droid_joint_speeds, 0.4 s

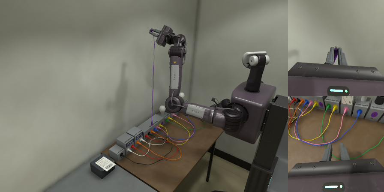R joints -25 11 33 120 -66 -28 28, 424 -296 114, 69 32 -65, 42 -91 0, 22. L joints 90 14 -23 86 -32 -68 110, 658 125 844, 99 -4 15, -14 -58 80, 11. Torso joints 753. Base. Camera -184 1227 1132, 56 -68 -47, -77 -63 -1

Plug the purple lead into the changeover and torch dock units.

[0.00, 0.00, 0.00, 0.00, 0.00, 0.00, 0.00, 0.80, 0.00, 0.00, 0.00, 0.00, 0.00, 0.00, 0.00, 1.00, 0.000, 0.000, 0.000, 0.000]
